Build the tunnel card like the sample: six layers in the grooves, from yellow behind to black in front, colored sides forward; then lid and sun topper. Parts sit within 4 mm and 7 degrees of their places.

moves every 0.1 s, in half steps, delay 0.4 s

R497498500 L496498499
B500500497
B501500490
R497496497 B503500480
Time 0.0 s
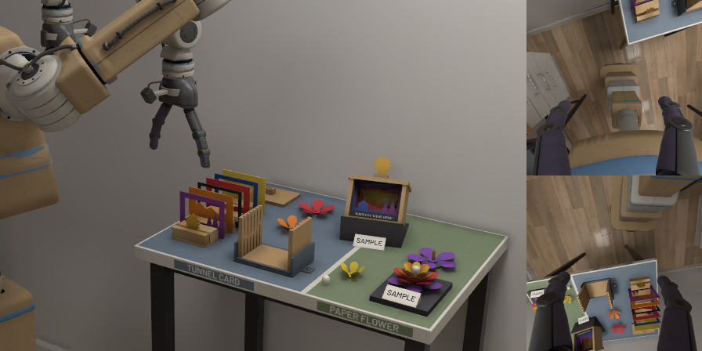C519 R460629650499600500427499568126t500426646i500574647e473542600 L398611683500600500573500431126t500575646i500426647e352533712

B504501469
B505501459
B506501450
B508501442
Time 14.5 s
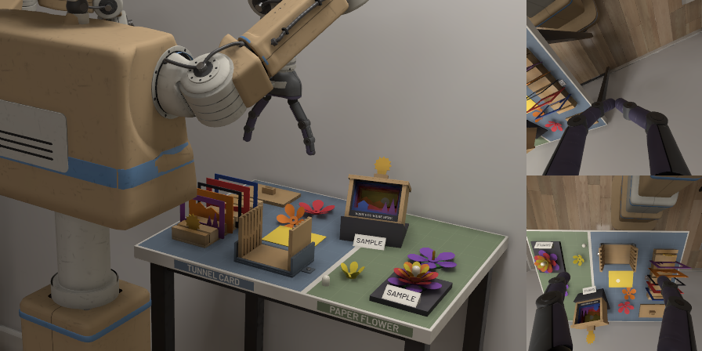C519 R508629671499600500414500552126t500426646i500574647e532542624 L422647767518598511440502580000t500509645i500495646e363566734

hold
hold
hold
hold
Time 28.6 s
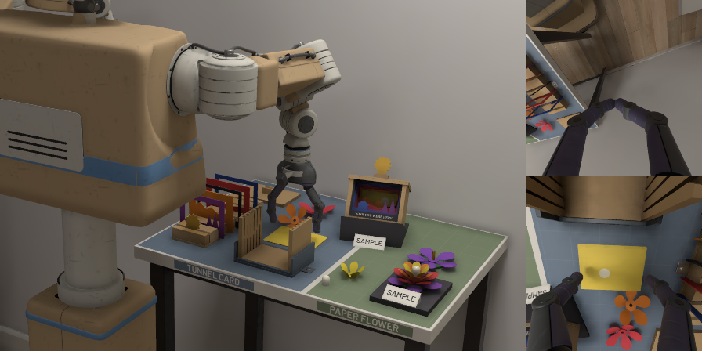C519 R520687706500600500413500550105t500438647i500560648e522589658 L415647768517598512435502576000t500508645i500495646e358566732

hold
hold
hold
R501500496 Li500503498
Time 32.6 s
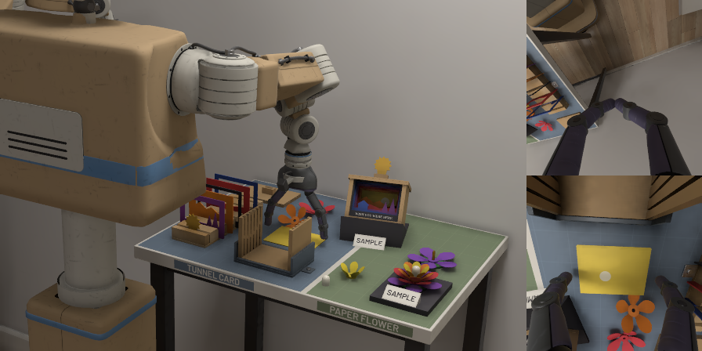C519 R521690706500600500413500550125t500429646i500570647e522591658 L415647768517598512435502576000t500508645i500495646e358566732

hold
R500500494
R498508493
R500518492
hold
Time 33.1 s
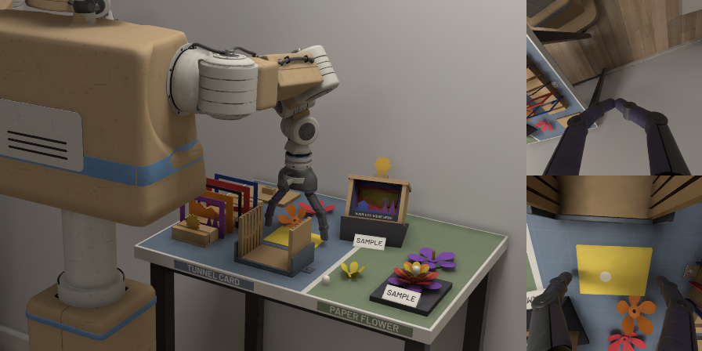C519 R521691706500600500413500550125t500429646i500570647e521591658 L415647768517598512435502576000t500508645i500495646e358566732

R501502496
hold
hold
hold
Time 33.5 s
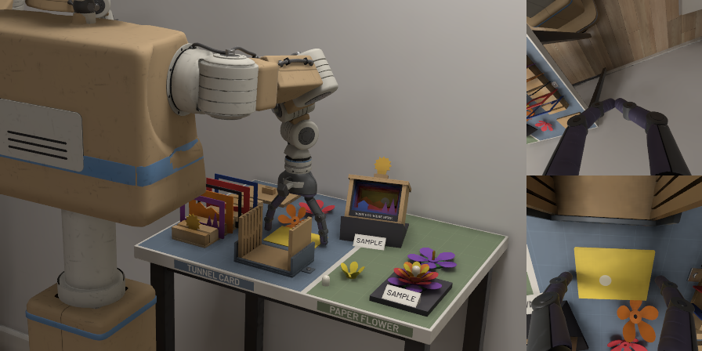C519 R521694705500600500413500550125t500429646i500570647e521593658 L415647768517598512435502576000t500508645i500495646e358566732

R498498496 Li500503498
R498500496
hold
R501500496
R501500496
R500500494
hold
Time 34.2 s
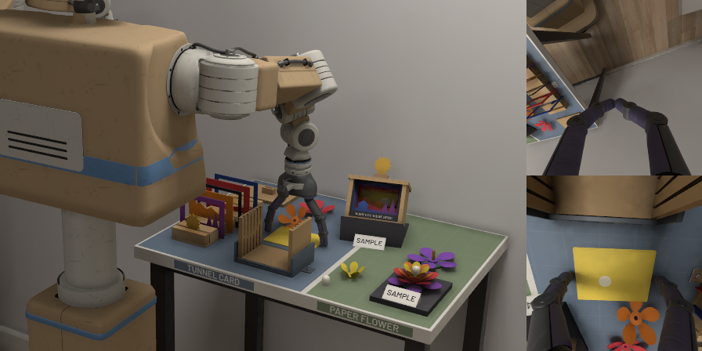C519 R521694705500600500413500550125t500429646i500570647e521594658 L415647768517598512435502576000t500508645i500495646e358566732

R500498494
hold
hold
R498498496t500501500
R498500496
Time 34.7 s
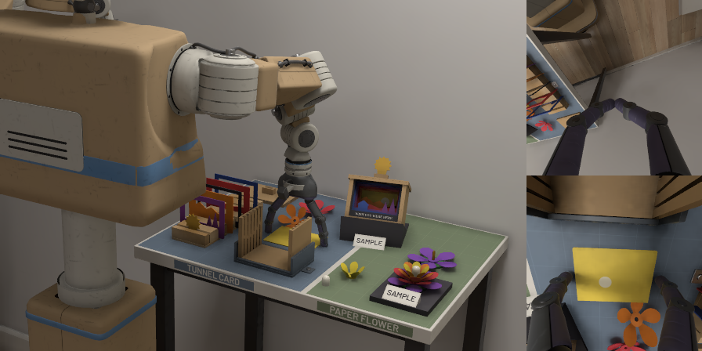C519 R521695705500600500413500550125t500429646i500570647e521594658 L415647768517598512435502576000t500508645i500495646e358566732

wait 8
Rt500506500i500495500 Li500504499
hold
Ri500495500
Rt500505501i500494501
R501500496i500493501
hold
